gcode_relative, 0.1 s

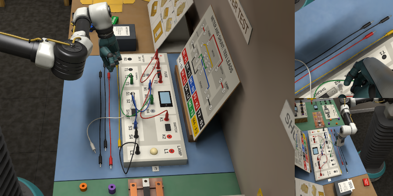R 267 -578 162, -63 -51 -59, 54 26 -80, 8, tips 18 30 106, 18 64 107, 6 43 74, -10 40 67, -21 39 60. Base. Camera -842 -873 1131, 71 10 -69, 17 -98 3

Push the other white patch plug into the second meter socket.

G91 G1 X-0.5 Y1.3 Z0.6 A1.0 B1.0 C1.1 S8.5
